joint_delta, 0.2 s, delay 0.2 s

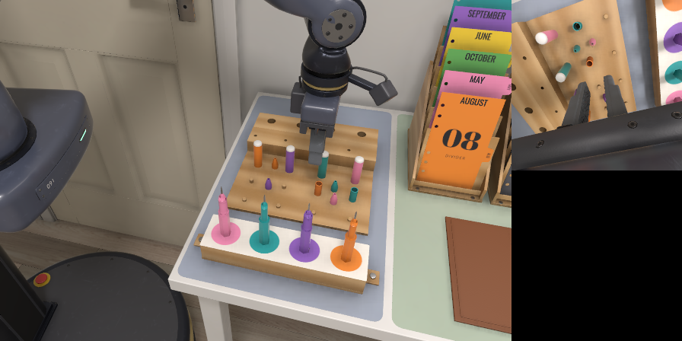R joints -8 53 74 0 53 18, 578 71 108, 0 -1 -100, -16 -99 1, 22. Torso joints 545. Base. Camera 535 -436 537, -8 72 -69, 100 10 -2

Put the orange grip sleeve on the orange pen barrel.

R493567473501457506500 B500500500
